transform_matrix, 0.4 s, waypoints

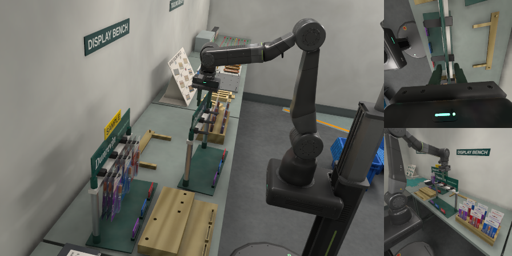R 506 -27 318, 0 0 -100, 100 -5 0, 30. Base. Camera 333 1250 880, 14 -87 -47, -97 -21 10
matrix: 0.052 0.999 0.004 0.506 0.999 -0.052 -0.005 -0.027 -0.005 0.004 -1.000 0.318; gripper: 0.030
base: 0.000 0.000 0.000

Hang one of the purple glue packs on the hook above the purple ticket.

matrix: 0.061 0.998 0.003 0.506 0.998 -0.061 -0.005 -0.027 -0.005 0.003 -1.000 0.353
